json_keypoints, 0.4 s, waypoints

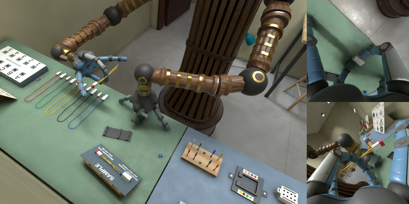R 723 -245 1021, 0 100 0, 0 0 -100, 0, tips 0 -8 163, 132 0 168, 0 9 163, -132 0 168. L 682 -87 800, 0 0 -100, -100 5 0, 30, tips 0 24 162, 146 0 158, 0 -25 162, -143 0 160. Base. Camera 1151 198 1577, -57 -29 -77, -51 86 6
{"right": {"points": [723.4, -365.2, 1021.1, 723.3, -245.2, 1030.8, 723.2, -245.2, 1010.8], "thumb": [0.0, -8.2, 162.7], "index": [132.3, 0.1, 168.2], "middle": [0.2, 9.0, 162.7], "ring": [-131.9, 0.2, 168.2]}, "left": {"points": [682.5, -87.0, 919.7, 657.5, -85.4, 799.7, 707.1, -87.9, 799.6], "thumb": [0.0, 24.5, 162.2], "index": [145.8, 0.0, 157.6], "middle": [0.0, -24.8, 162.2], "ring": [-143.4, 0.0, 160.0]}, "base": [0.0, 0.0, 0.000]}

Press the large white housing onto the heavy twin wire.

{"right": {"points": [723.4, -365.3, 1021.0, 723.3, -245.3, 1030.8, 723.3, -245.3, 1010.8], "thumb": [0.0, -5.2, 160.7], "index": [134.0, 0.1, 166.6], "middle": [0.2, 4.0, 159.7], "ring": [-134.3, 0.2, 166.5]}, "left": {"points": [682.0, -87.0, 918.1, 663.5, -85.8, 798.1, 700.1, -87.6, 798.1], "thumb": [0.0, 17.3, 162.6], "index": [145.9, 0.0, 157.5], "middle": [0.0, -17.1, 162.5], "ring": [-145.9, 0.0, 157.4]}}
